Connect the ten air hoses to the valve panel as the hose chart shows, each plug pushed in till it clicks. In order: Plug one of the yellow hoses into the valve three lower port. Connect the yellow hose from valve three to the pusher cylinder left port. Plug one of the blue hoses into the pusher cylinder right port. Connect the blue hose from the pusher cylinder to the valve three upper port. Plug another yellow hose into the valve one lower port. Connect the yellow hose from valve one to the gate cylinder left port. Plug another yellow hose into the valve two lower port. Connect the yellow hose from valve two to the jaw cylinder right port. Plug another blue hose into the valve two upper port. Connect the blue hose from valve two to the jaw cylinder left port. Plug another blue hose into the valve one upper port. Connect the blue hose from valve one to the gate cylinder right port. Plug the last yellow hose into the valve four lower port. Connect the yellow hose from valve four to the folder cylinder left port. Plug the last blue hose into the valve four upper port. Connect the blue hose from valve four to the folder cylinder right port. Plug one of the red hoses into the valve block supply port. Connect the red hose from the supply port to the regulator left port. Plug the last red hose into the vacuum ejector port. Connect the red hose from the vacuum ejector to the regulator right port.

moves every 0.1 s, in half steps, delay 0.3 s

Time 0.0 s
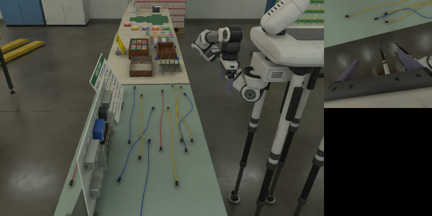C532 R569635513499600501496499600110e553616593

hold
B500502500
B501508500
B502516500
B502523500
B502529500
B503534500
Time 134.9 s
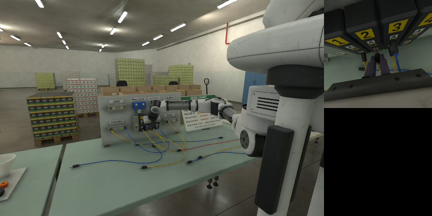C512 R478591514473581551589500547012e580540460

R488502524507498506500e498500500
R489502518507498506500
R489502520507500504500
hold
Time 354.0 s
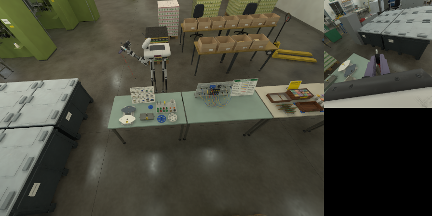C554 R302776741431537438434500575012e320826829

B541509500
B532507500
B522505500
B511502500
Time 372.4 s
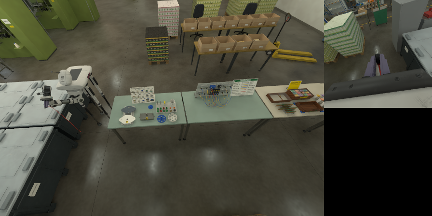C554 R153776462508544411400500491012e102829517

B517500499
B528500500
B538500500
B546500500
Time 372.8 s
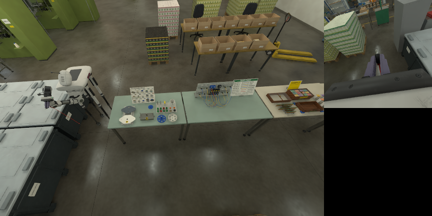C554 R153776460509544411400500490012e103829513

B553500500
B559500500
B563500500
B566500499
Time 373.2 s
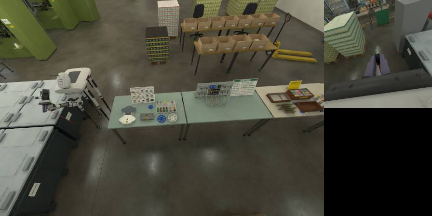C554 R155776442508544411400500491012e105829493

B567500499
B566500500
B564500500
B561500500
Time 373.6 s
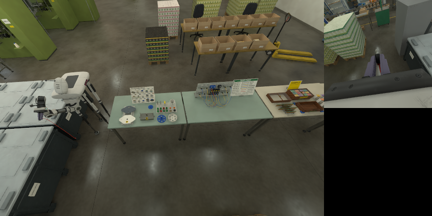C554 R158776410508544411400500491012e107829465

B556500500
B549500500
B541499500
B532500500
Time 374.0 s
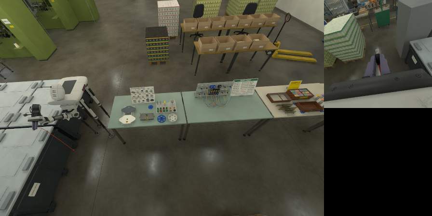C554 R160776383508544411400500491012e109829438

B522500500
B512500499
B505500500
B508500500
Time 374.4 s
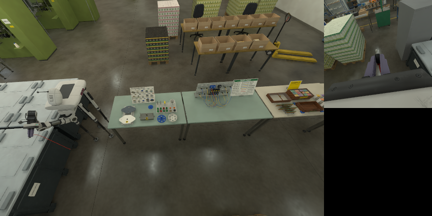C554 R161776368508544411400500491012e111829423

B518500500
B529500500
B539500500
B547500500
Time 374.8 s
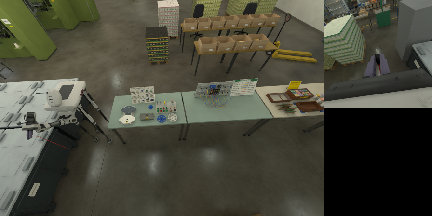C554 R161775367508544410400500491012e111829419

B554500500
B560500500
B564500500
B566500500
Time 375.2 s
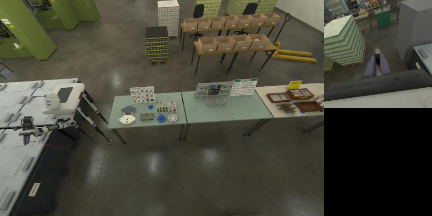C554 R163776348508544411400500491012e113829399

B567500500
B567500500
B565500501
B561500501
